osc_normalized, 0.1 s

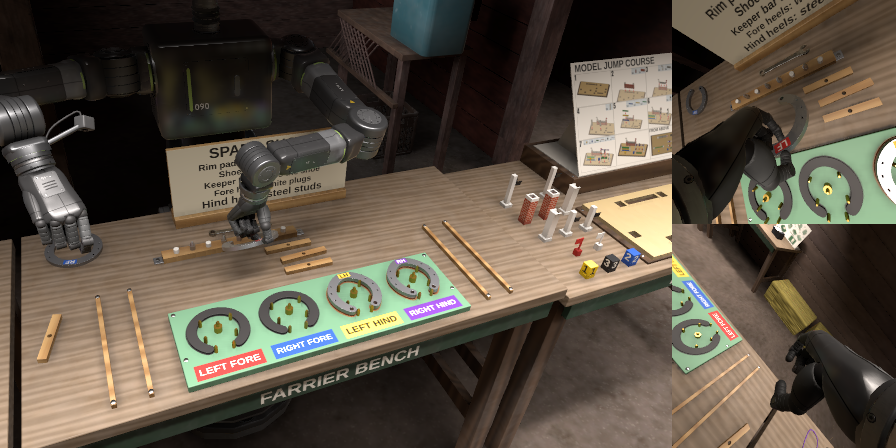R 519 -360 301, 0 0 -100, 94 34 0, 19, tips 17 23 107, 17 71 108, 6 44 74, -10 40 66, -21 39 59. L 412 2 132, 40 12 -91, 88 23 42, 7, tips 17 -32 106, 18 -63 109, 6 -45 63, -10 -43 56, -22 -42 51. Base. Camera 1362 -300 920, -72 37 -59, 40 91 7

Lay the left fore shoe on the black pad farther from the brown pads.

[0.000, 0.000, 0.000, 0.000, 0.000, 0.000, 0.61, 0.000, 0.000, 0.000, 0.000, 0.000, 0.000, 0.000, 0.000, 0.000, 0.000, 0.000, 0.000, 0.000, 0.000, 0.000, 0.024, -0.039, 0.002, 0.000, 0.003, 0.179, 1.00, 0.000, 0.000, 0.000, 0.000, 0.000, 0.000, 0.000, 0.000, 0.000, 0.000, 0.000, 0.000, 0.000, 0.000, 0.000, 0.000, 0.000, 0.000]
